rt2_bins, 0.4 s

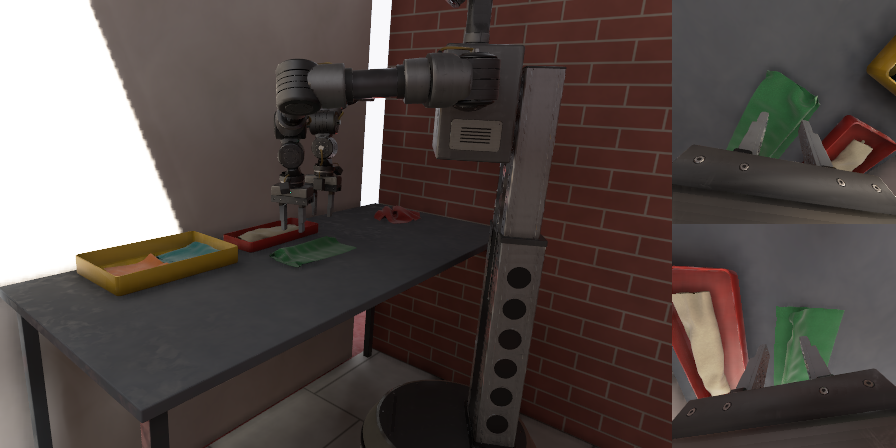R 467 -110 104, 0 6 -100, -98 19 2, 43. L 510 95 103, -2 -6 -100, 98 -19 -1, 43. Base. Camera 178 1352 448, 16 -96 -25, -98 -17 4

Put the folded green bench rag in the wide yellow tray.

0 131 131 140 128 127 144 154 115 130 139 126 127 145 155 128 128 128
